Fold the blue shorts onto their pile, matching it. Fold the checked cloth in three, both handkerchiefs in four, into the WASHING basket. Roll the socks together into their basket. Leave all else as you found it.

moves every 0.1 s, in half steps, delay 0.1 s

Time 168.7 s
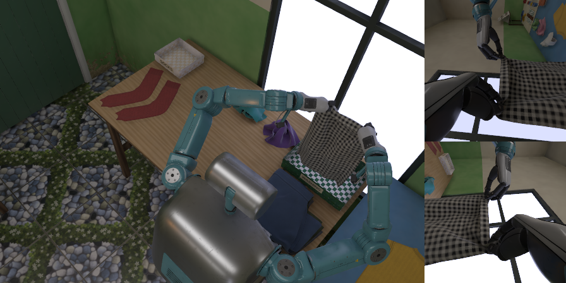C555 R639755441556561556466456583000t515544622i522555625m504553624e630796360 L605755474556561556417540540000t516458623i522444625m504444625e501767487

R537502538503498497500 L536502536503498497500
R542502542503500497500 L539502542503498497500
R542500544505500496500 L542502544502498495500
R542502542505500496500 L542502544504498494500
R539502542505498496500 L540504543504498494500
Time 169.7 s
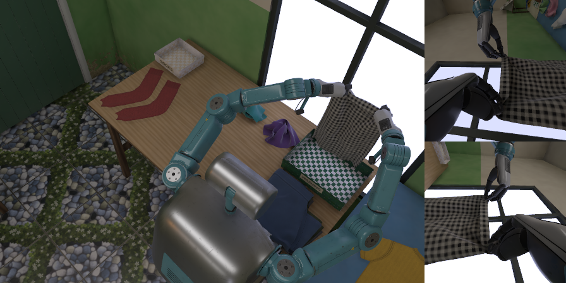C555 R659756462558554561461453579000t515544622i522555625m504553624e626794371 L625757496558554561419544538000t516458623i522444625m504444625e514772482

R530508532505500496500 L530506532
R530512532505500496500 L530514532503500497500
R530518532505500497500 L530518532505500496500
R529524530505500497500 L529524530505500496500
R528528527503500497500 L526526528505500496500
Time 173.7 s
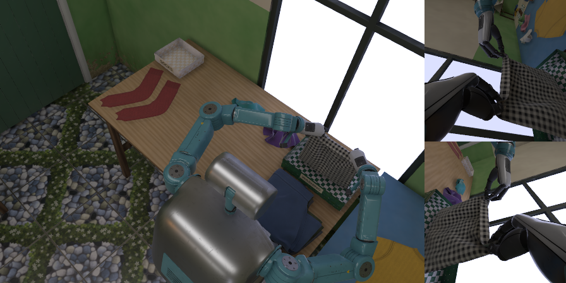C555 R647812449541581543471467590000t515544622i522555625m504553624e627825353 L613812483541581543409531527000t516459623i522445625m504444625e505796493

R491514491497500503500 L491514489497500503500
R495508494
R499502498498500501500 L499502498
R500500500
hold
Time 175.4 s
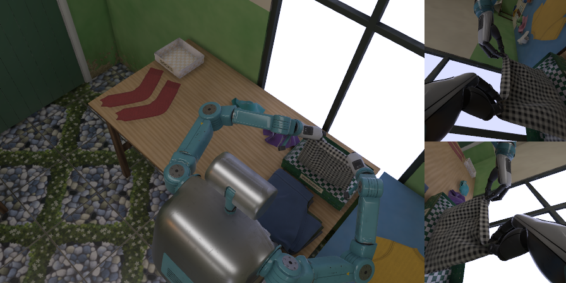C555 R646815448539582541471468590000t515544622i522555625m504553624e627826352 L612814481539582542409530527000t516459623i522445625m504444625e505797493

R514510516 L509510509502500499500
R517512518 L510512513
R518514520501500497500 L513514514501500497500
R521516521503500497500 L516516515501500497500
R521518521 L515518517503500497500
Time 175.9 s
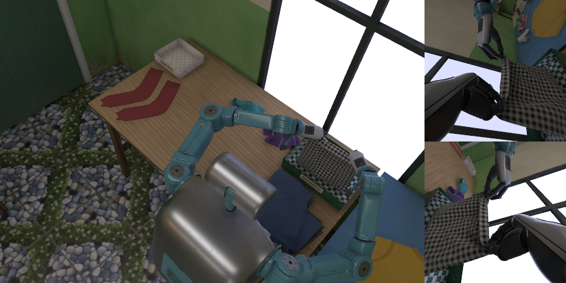C555 R650818453540581542471468590000t515544622i522555625m504553624e626827355 L615818484540581542409531527000t516459623i522445625m504444625e506799493

R521520521504500498500 L516520521
R522520523 L519522522504500498500
R522524525503500497500 L522524523503500497500
R522524525503500497500 L522524523503500497500
R521526526503502497500 L521524526503500497500
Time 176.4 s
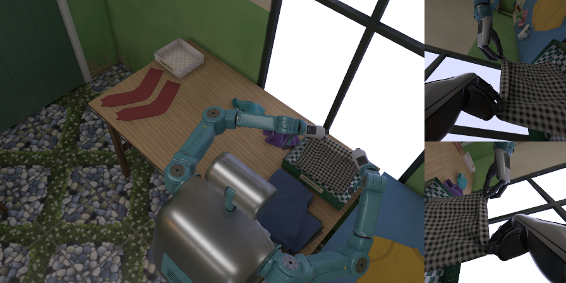C555 R655823458542579544470466589000t515544622i522555625m504553624e625828358 L619823489542579544410532528000t516459623i522445625m504444625e508802492

R522524525503502497500 L522526525504500498500
R522524523503500497500 L522526523504500498500
R522524523503500497500 L522524523503500497500
R520524524504500498500 L520524524503500497500
R519524522504500498500 L519524522503500497500
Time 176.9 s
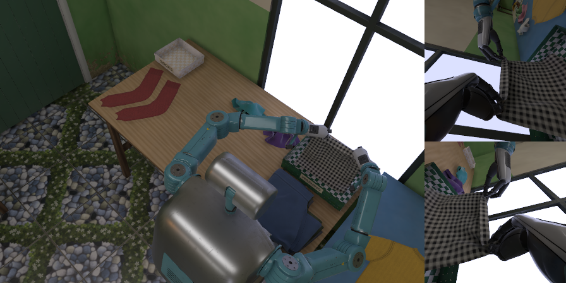C555 R662830466544577546469465588000t515544622i522555625m504553624e623829364 L626830497544577546410534529000t516458623i522445625m504444625e512806489

R521522521503500497500 L519524522503500497500
R519522522503500497500 L518522520503500497500
R519522522503500497500 L518522520
R518522520 L519522522504500498500
R518522520504500498500 L518522520504500498500
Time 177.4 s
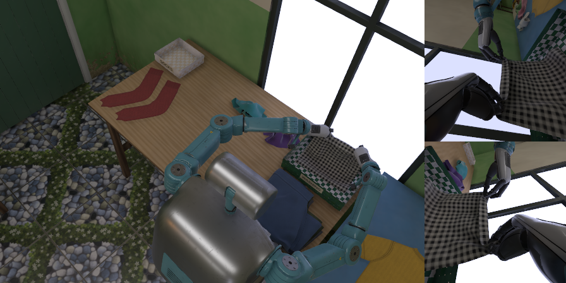C555 R667836472546575548468463587000t515544622i522555625m504553624e621828370 L631836502546575548411535530000t516458623i522445625m504444625e516809486

R518522520503500497500 L518522520503500497500m500507497
R518522520503502497500 L518522520503500497500
R518522520 L518522520
R518522520504500498500 L518522520503500497500t501484493i498514494
R520520519503500497500 L518522520
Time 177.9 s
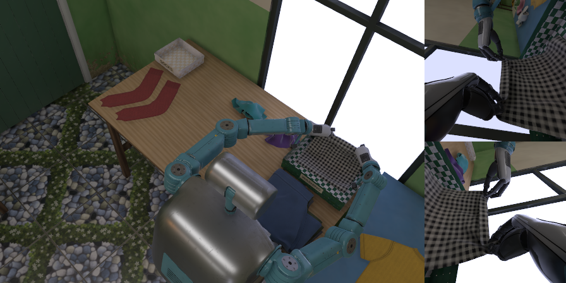C555 R672842477547573550468462587000t515544622i522555625m504553624e618825377 L636842508547573549412536531000t516459623i522445625m503445625e522811481

R517520518503500497500 L515524519
R515518517 L515518517504500498500
R510516513 L513514514
R507510510501500497500 L509510509
R504506505 L504506505
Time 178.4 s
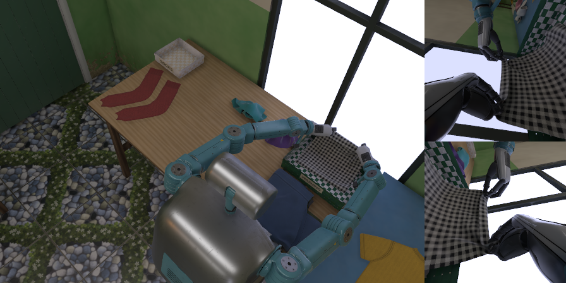C555 R676847482548571551467461586000t515544622i522555625m504553624e615819385 L640847512549571551413537531000t516458623i521444625m503445625e528812475

hold
hold
hold
hold
R499504498499500503500 L499504498
R497508497 L497508497498498501500
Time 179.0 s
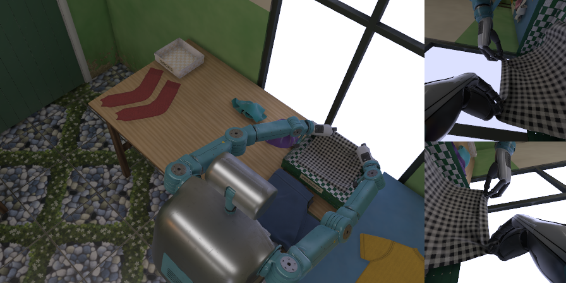C555 R676847482549571551467461586000t515544622i522555625m504553624e615819385 L640847513549571551413537532000t516458623i521444625m503445625e529813474

R495512494497500503500 L493514494496498502500
R493516490 L492516493497500503500e491498513
R491518489495500504500 L490518492495500504500e489496514
R488520488495500504500 L491518489495500504500
R486518489494500505500 L487516486494500507500
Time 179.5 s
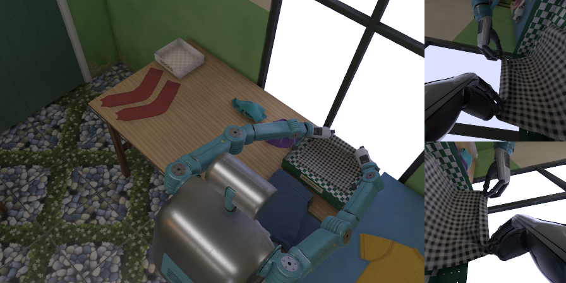C555 R675851480547573549468462587000t515544622i522555625m504553624e616823382 L638851511547573550412536530000t516458623i521444625m503445625e527813477

R487518486490502507500 L486518484492500510500
R486516484486502509500 L486516484490498511500
R484516483486502509500 L484516483491498513500
R483516482487502510500 L483514482491498513500
R483514482489502509500 L483514482490498511500
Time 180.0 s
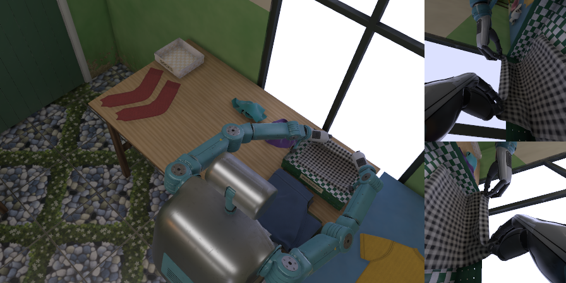C555 R671856476543580542471468590000t515544622i522555625m504553624e617827378 L634856507539580545408530527000t516458623i521444625m503445625e524812479

R481514482488502508500 L483514482492498510500
R481514482486502509500 L482514480492498512500
R481514482486500509500 L482514480491498513500
R483514482486500509500 L483514482491500513500
R484516483487502510500 L484514483489500514500
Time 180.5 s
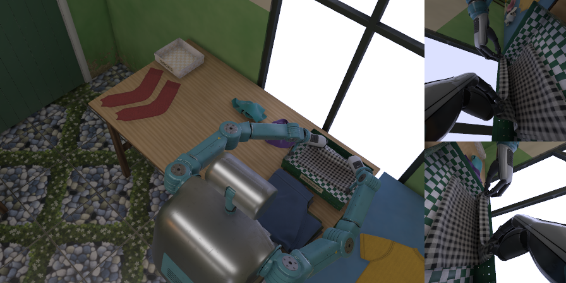C555 R665860470536588530475478594000t515544622i522555625m504553624e618830374 L629860501528588538405521523000t516459623i521444625m503445625e522812481

R484516483487502510500 L485514481489498514500
R484516483484502509500 L485516481490498516500
R484514483483500510500 L485516483490498516500
R484514485484500512500 L485516483490498516500
R484516485485502511500 L485516483490498516500
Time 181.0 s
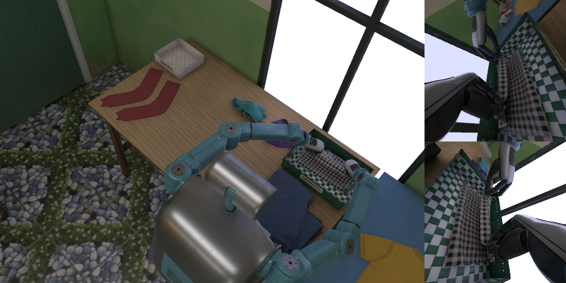C555 R660865465528595517478489597000t515545622i522555625m504553624e618829374 L624864496516594529402510520000t516459623i521445625m503445625e523811480

R484516485484502509500 L486516484489498514500
R487514486486502509500 L487514486491500513500
R489510490488500508500 L489512490492500510500
R492508493492500506500 L492508493494500507500
R496504495 L496504495496500506500
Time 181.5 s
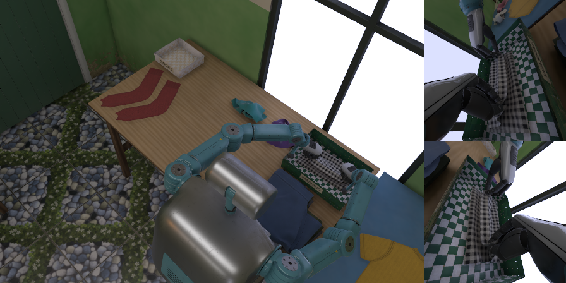C555 R656868461520598505480499598000t515545622i522555625m504553624e618828375 L620868492504598521402500519000t516459623i521445625m503445625e525812479

R499502498 L499502498499500503500
hold
hold
hold
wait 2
R497502499498500501500 L497502499
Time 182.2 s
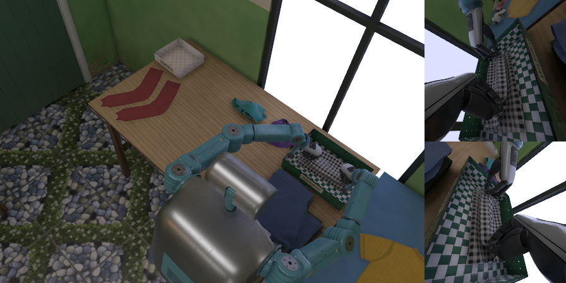C555 R656869461519598504480500598000t515545622i522555625m504553624e618828375 L620869492503598520402499519000t516459623i521445625m503445625e525812478

R497506499 L497506499498500501500
R497510497496500502500 L497510497497500503500
R496514495495500504500 L496512495495500504500
R495514494495500504500 L495514494495500504500
R493514494497500503500 L495514494495500504500
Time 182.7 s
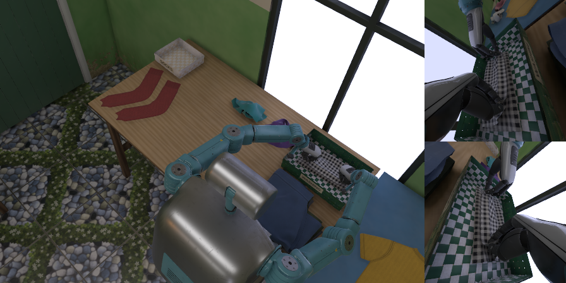C555 R655871460517599501480502598000t515545622i522555625m504554624e618828376 L619872491500598517402497519000t516459623i521445625m503445625e525813478

R493516494495500504500 L495514494497500503500
R496516495495500504500 L495516494497500503500
R494514496495500504500 L494516496495500504500
R494514496 L494514496495500504500
R496512495496500502500 L496510495
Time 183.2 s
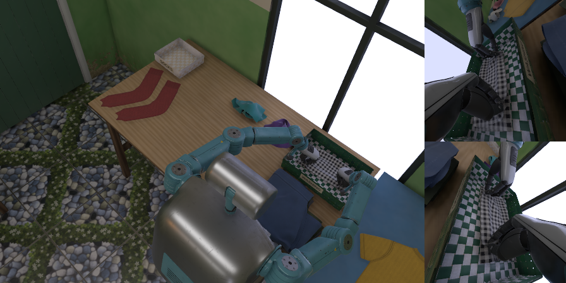C555 R653875458514599498480505598000t515545622i522555625m504554624e617829377 L617875489497599514402494519000t516459623i521445625m503445625e526815476

R498508496496500502500 L497508497498498501500
R499504498 L497504499498498501500
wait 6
Rt502512495i498488495 Lt501487496i500511496m501505498
Rt501505499i499493498m500499500 Lt501490497i500509497m501504499
Rt500495501i500500499m500503501 Lt500492497i500508497m501503499
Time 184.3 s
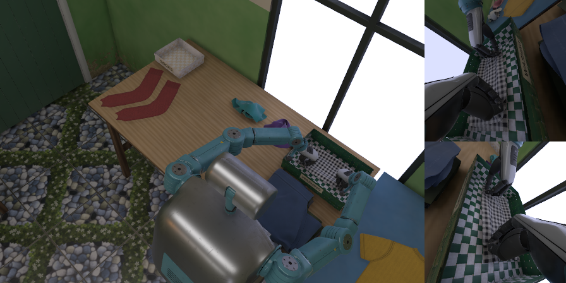C555 R653877458513599496480506598000t515545622i521555625m504554624e617829377 L616876489496599513402494518000t516459623i521444626m504445625e526816477

Rt500491502i500502500m500504501 Lt500497499i499504498m500501499
Rt500490502i500502500m500504501 Lt499503500i500500499m500499499
Lt499505501i500498500m500498500
Rt500495500i500504500m500503500 Lt499508501i500495500m500495500
Rt500498500i500503500
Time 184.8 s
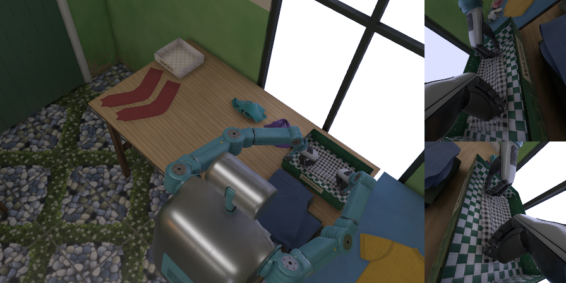C555 R653877458513599496480506598009t515534624i521558626m504558625e617829377 L616876489496599513402494518006t515464624i521443625m504442625e526816477

R499498498 Lm500497500
Lt500501500i500499500
Rt501497500i500503500m500503500 L498498501t500502500i500497500m500498500
R502500499
Rt500495500i500505500m500505500 Lt500505500i500495500m500495500e499492503
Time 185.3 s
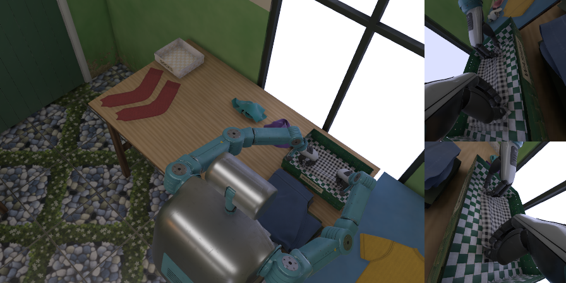C555 R653876458513599496480506598014t515532624i521561625m504561625e617829377 L616876489496599513402494518015t515468624i521438625m504438625e526816477

R501498497 L498498501
R501498497t500495500i500505500m500505500 L496498502t500505500i500495500m500495500
R501498497 L496498500
R501494497t500496500i500504500m500504500 L496494500t500504500i500496500m500496500
R501484493503500501500 L496484500499502498500
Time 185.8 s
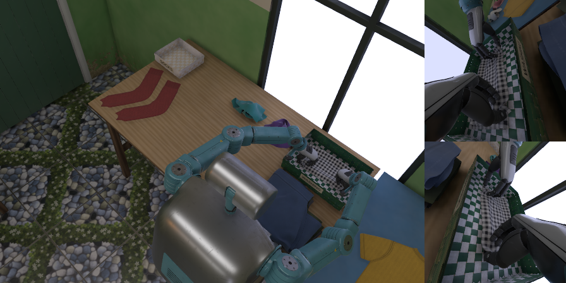C555 R653875457513599496480506598027t515526624i521568625m504568625e617829376 L615875489496599513402494518027t515474624i521432625m504432625e525814478

R500472491504500500500t500496500i500503500m500504500 L491474500498502496500t500504500i500497500m500496500
R499462489504500500500 L488462499498500496500
R497456488505502502500t500497500i500503500m500503500 L488454499500496496500t500503500i500497500
R494456487507508501500e516498468 L486454498499492494500i500498500m500499500
R492458488507514501500e514504463 L481456498498484492500m500499500
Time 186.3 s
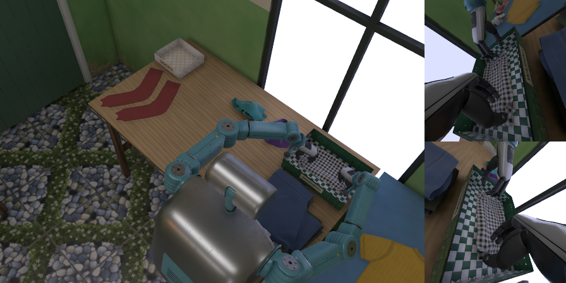C555 R653867454512599500481502598035t515522624i521572625m504572625e620829371 L613867489499599513402497517035t515478624i521428625m504428625e520811483

R490456487510520502500 L476456500499478489500
R486456484512522501500t500499500i500501500m500501500 L472458502499476489500t500501500m500499500
R483454482512524501500 L468456502499474489500e450468530
R479454479512524501500t500499500 L462452504499474487500t501502500i500499500m500499500e449468528
R478452477512524501500 L459452506499474487500
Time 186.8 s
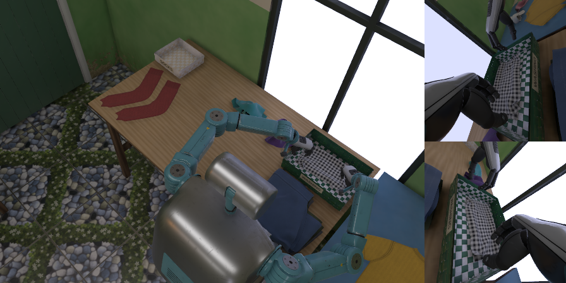C555 R649853450513599508503491600038t515521624i521573625m504573625e623833359 L605853489508599513401509494038t515479624i521427625m504427625e506802493

R478452477512522501500t500499500i500501500m500501500 L456452505499474489500m500499500
R478456477510522502500 L458454504500476491500
R479460479507518501500 L463460506498480492500
R484468483506514499500 L469468505499486494500
R489480490504508500500 L479480503498490496500
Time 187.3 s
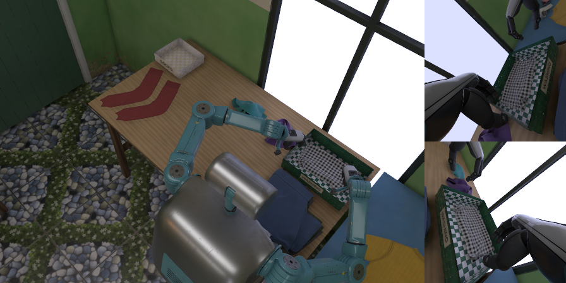C555 R643842445515598515520482596039t515520624i521574626m504574625e624834352 L595842490514598515405518475039t515480624i521426625m504426625e494798497

hold
hold
hold
hold
B500501500
L500500500 B500506500
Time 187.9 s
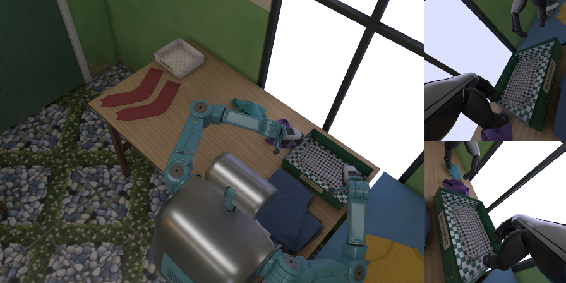C555 R643841444514598515522482596039t515520624i521574626m504574625e624834352 L594841491514598515405518473039t515480624i521426625m504426625e493798498

B500516500
B501528500
B501539501
B501547501
B502554501
